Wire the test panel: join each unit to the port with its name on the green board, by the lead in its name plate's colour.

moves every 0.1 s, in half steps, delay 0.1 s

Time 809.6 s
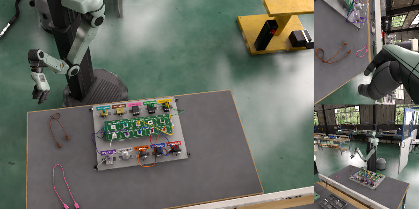C561 R357937490459575449571492430014t520533649i521579650m508552589r486548579e389965572

R542498456500532458500t500501500i499500500m500500501r500500501
R542504456500532458500i499505501m500500501r500500501
R541510458500532458500
R539516458500532458500
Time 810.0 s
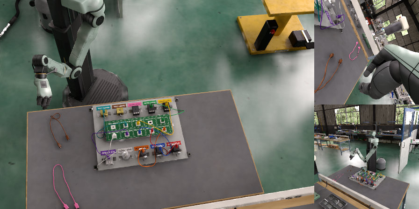C561 R367937481474587458546473415010t520536648i521577650m508553590r486548580e393964567

R539520460500534458500
R537526463500534458500
R533532463498532458500
R532538465498532458500
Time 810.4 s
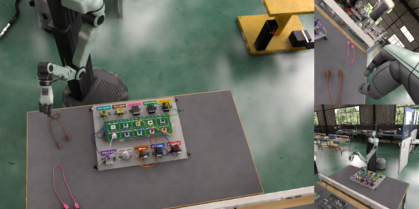C561 R376943472494593464512465407011t519535649i520578650m508553590r486548580e400966565

R530542470500534458500
R527546474500534458500
R521552477500532458500
R518556481500532458500
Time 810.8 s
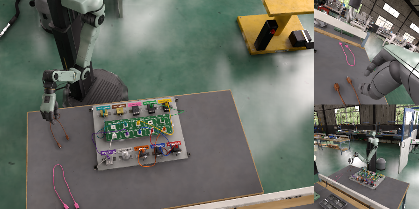C561 R384953465516592463476467409012t519535649i520578650m508553590r486548580e407970569

R514558484500534458500
R512562488500534458500
R509564493500534458500
R503562495500532460500
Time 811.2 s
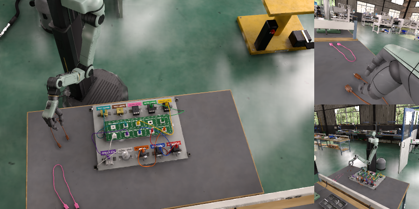C561 R388966462535583457445481419012t519535649i520578650m508553590r486548580e412974575

R502558498501530462500
R502544500500522472500
R502528500500514482500
R500514502
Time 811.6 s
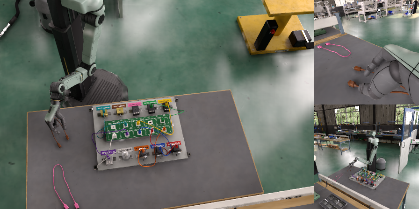C561 R389977461546573449427498431012t519535649i520578650m508553590r486548580e416977581

R500504502500502498500
R500498500
hold
hold
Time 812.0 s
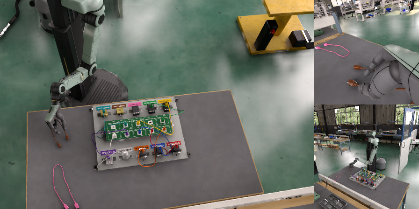C561 R389978461547572448426500433012t519535649i520578650m508553590r486548580e416978583

hold
hold
hold
R500498500
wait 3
R504502497502504502500
R511506490505506503500
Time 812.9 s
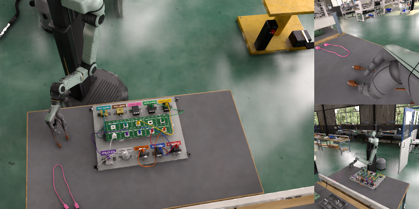C561 R389977461547572448426500433012t519535649i520578650m508553590r486548580e416977582

R520510483507510505500
R527514478509516507500
R529516476511518509500
R527516476511516509500
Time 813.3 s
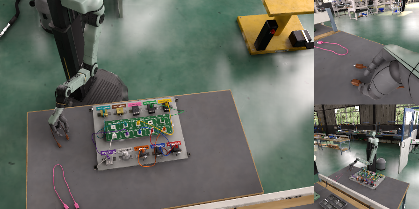C561 R393980457538577449420501440012t519535649i520578650m508553590r486548580e419977580

R522514481507510505500
R512512488503506504500
R505508495
R502504498
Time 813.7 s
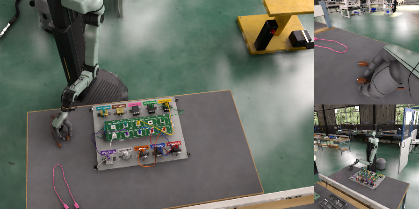C561 R397983453532581450416500446011t520535649i520578650m508553590r486548580e422976577

R502504500
hold
Rt499499500
hold
Rt499501500i500499500
Rt500504500i501495500
hold
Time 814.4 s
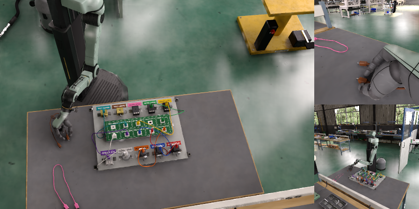C561 R397983453532580450416500446011t520535648i520578650m508553590r486548580e422976577

Rt499504500i500495500
Rt499504500i500495500
Rt499504500i500495500
Rt499504500i501495500
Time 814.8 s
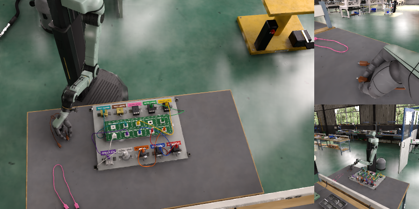C561 R397983453532580450416500446005t521538649i521572650m508553590r486548580e422976577

Rt499503499i501497499
Rt500510497i502490497m500500497r500500498
Rt500516495i502485495m500499496r500500496
Rt500518495i502484495
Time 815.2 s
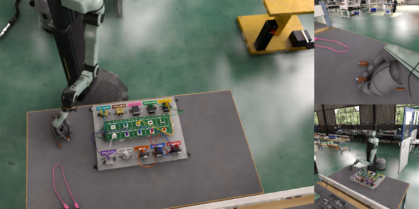C561 R397983453532580450416500446002t521539649i522569650m508553589r486548579e422976577

Rt500517495m500500496r500500496
Ri503485494m500500496r500500497
Ri503484494m500500496r500500497
Rm500500496r500501497
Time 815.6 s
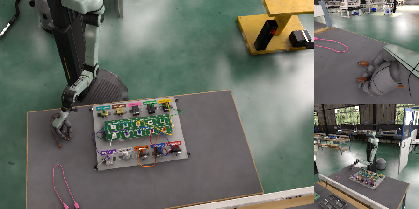C561 R397983453532580450416500446000t520541649i522568650m508552583r486549574e422976577

hold
R498498500m500500496r500501497
R498488500
R498464500499496504500t501514496i502486495m500501497r500501497
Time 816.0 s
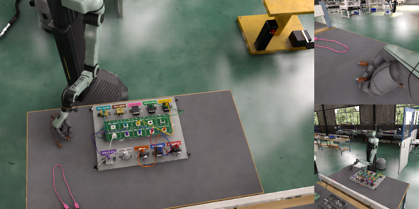C561 R397983453532580450416500446000t520541649i522568650m508552579r486550571e422976577

R496438503497490508500t502509498i501491497
R491414505498484512500t502508498i501493498m500502499r500501498
R487398508495478519500m500501500
R483390508493472521500t502509498i501492498r500501500
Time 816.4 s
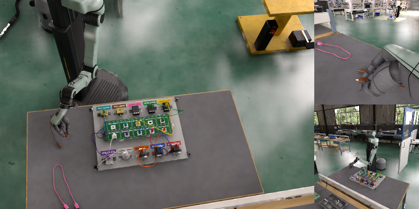C561 R396971454530582451420494441001t519540649i522568650m508554576r486551568e420975573

R479388511493470523500t502511497i501490496
R478388515493470523500t502512497i502488496
R476390515493470523500t501510497i501489496m500500499
R474390518493468523500t502512497i502488496
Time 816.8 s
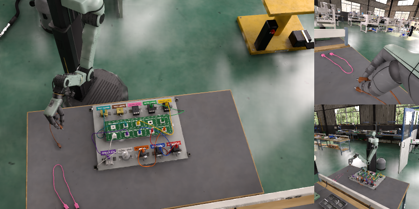C561 R391946456526584452437477426001t519541649i522569650m508554576r486552568e413969564

R472390518493468523500t501510498i501489497r500500499
R471392520493470521500t502512497i502488496
R471392522491470521500t502510497i502489496
R471392522491470523500t502512497i502488496
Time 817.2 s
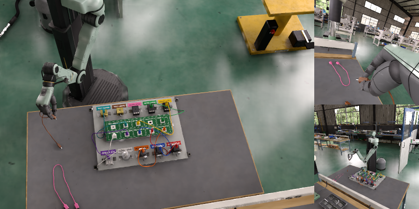C561 R385921461522586453462463415001t518541649i522569651m508554575r486552567e400959554

R471390522493470523500t502513496i502487496
R473390524493470523500t502512496i501488496
R479392523493470521500t502513496i502486495
R495396521493470521500t502514496i502485495
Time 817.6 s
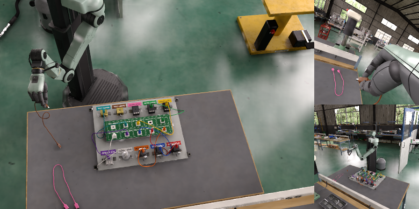C561 R378897466517586452490453412001t518541649i522569651m508554575r486552567e385943545

R514406516493470523500t503516495i503483494
R547432506491470523500
R578462497491470523500t502512497i502488496
R598496492493472523500t502510497i502490496
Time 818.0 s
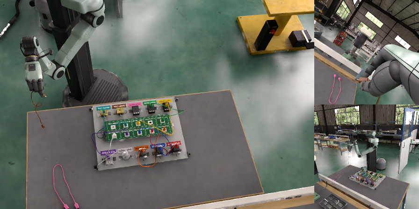C561 R382877469512586450519449416001t518541649i522568650m508554575r486552567e376926538

R608518491493470521500t501508498i501492497
R610534493493470521500m500500501r500500501
R607542499491470523500i501492498
R603548502491470523500t502510497i502490497
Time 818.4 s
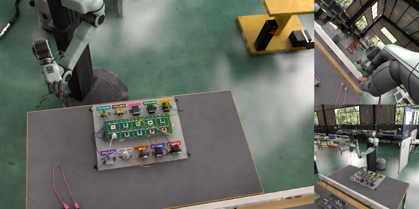C561 R405880467508585448546450426002t518541649i522569650m508554576r486552567e389929532

R600554504493470523500t502511497i502488497
R596562505493470523500t502513496i502487495
R594566505493468521500t502514496i502485495
R590570506493468521500t501509498i501491497m500500499r500500499
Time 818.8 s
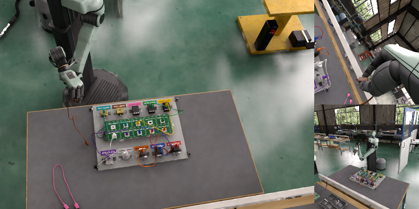C561 R427892468505583444570457443001t518541649i522569651m508554576r486552568e405939532

R584576509493470523500t502511497i502489497
R578582509493470523500t502509498i502490497
R574586508493470523500t502508498i501492497
R568588507493470523500t502510497i501491496
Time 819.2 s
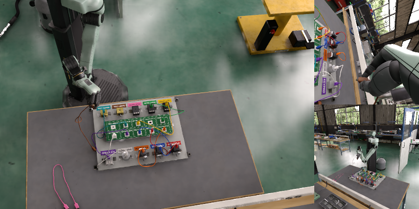C561 R444906469504580441586467461001t518541649i522569651m508554575r486552567e419951538

R562594508493470523500t502512496i501489496
R553600507493470521500t502513496i502487496
R545602506493470521500t501511497i501489497
R537606507493470523500t502512497i502487496
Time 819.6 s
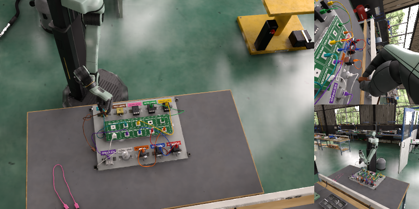C561 R460930470504577436598485487001t519541648i522569650m508554575r486552567e428962549

R531608506493472523500t502513496i502485495
R523606505493474521500t502512497i502487496
R515598504494476517500t502514496i502486495
R506572503496484513500t502515495i502484494
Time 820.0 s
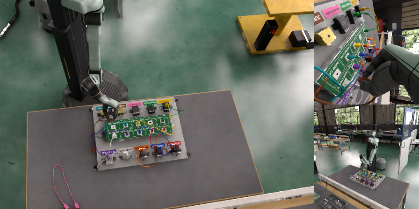C561 R467954471505574433600502509001t518541649i522569651m508554575r486552567e433970562

R502546502497490508500t502516495
R502522502i503483494
R500506500t502512497i502488496
Rt502508498i501492497
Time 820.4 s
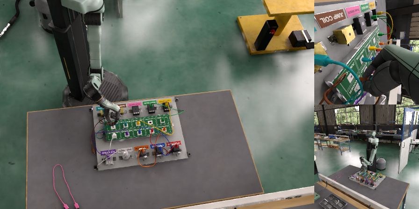C561 R468965472506573432598509518001t518541649i522568650m508554575r486552567e433973567

Rm500500501r500500501
hold
hold
R500504502
